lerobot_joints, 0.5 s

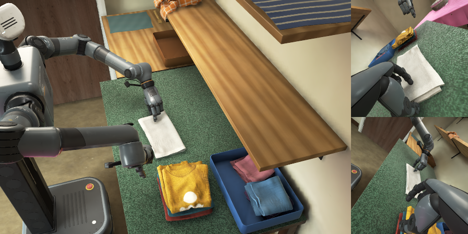R joints 13 123 -29 124 154 -40 -82, 423 -346 130, 13 -3 -99, 31 95 1, 28, tips 17 16 124, 26 77 125, 6 44 75, -13 41 66. L joints 47 52 -58 105 86 -45 -29, 547 37 21, 3 -14 -99, -22 97 -14, 27, tips 17 -17 123, 26 -76 124, 6 -44 75, -13 -40 67. Torso joints 572. Base. Camera 336 -1094 1070, 20 71 -68, 96 -29 -2
{"right_j1.pos": 13.1, "right_j2.pos": 123.4, "right_j3.pos": -28.5, "right_j4.pos": 123.5, "right_j5.pos": 153.8, "right_j6.pos": -39.9, "right_j7.pos": -81.8, "right_grip.pos": 29, "right_thumb_x.pos": 16.6, "right_thumb_y.pos": 15.9, "right_thumb_z.pos": 123.6, "right_index_x.pos": 26.2, "right_index_y.pos": 76.6, "right_index_z.pos": 124.8, "right_middle_x.pos": 5.6, "right_middle_y.pos": 43.5, "right_middle_z.pos": 74.6, "right_ring_x.pos": -13.1, "right_ring_y.pos": 40.6, "right_ring_z.pos": 66.3, "left_j1.pos": 46.7, "left_j2.pos": 51.8, "left_j3.pos": -58.0, "left_j4.pos": 104.5, "left_j5.pos": 86.3, "left_j6.pos": -45.3, "left_j7.pos": -28.6, "left_grip.pos": 28, "left_thumb_x.pos": 16.8, "left_thumb_y.pos": -16.5, "left_thumb_z.pos": 123.2, "left_index_x.pos": 26.2, "left_index_y.pos": -75.8, "left_index_z.pos": 124.5, "left_middle_x.pos": 5.6, "left_middle_y.pos": -43.8, "left_middle_z.pos": 74.9, "left_ring_x.pos": -13.1, "left_ring_y.pos": -40.1, "left_ring_z.pos": 66.6, "t1.pos": 571.9, "forward.pos": 0.0, "left.pos": 0.0, "turn_left.pos": 0.0}

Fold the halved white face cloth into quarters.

{"right_j1.pos": 13.2, "right_j2.pos": 123.5, "right_j3.pos": -28.5, "right_j4.pos": 123.6, "right_j5.pos": 153.9, "right_j6.pos": -39.9, "right_j7.pos": -81.8, "right_grip.pos": 29, "right_thumb_x.pos": 16.7, "right_thumb_y.pos": 15.6, "right_thumb_z.pos": 123.6, "right_index_x.pos": 26.4, "right_index_y.pos": 76.7, "right_index_z.pos": 124.7, "right_middle_x.pos": 5.6, "right_middle_y.pos": 43.3, "right_middle_z.pos": 74.4, "right_ring_x.pos": -13.5, "right_ring_y.pos": 40.6, "right_ring_z.pos": 65.9, "left_j1.pos": 47.3, "left_j2.pos": 50.4, "left_j3.pos": -58.5, "left_j4.pos": 103.7, "left_j5.pos": 85.4, "left_j6.pos": -45.1, "left_j7.pos": -27.8, "left_grip.pos": 17, "left_thumb_x.pos": 16.5, "left_thumb_y.pos": -23.0, "left_thumb_z.pos": 123.4, "left_index_x.pos": 24.9, "left_index_y.pos": -69.3, "left_index_z.pos": 124.5, "left_middle_x.pos": 5.6, "left_middle_y.pos": -43.8, "left_middle_z.pos": 75.0, "left_ring_x.pos": -13.5, "left_ring_y.pos": -40.2, "left_ring_z.pos": 65.9, "t1.pos": 571.7, "forward.pos": 0.1, "left.pos": 0.0, "turn_left.pos": 0.0}
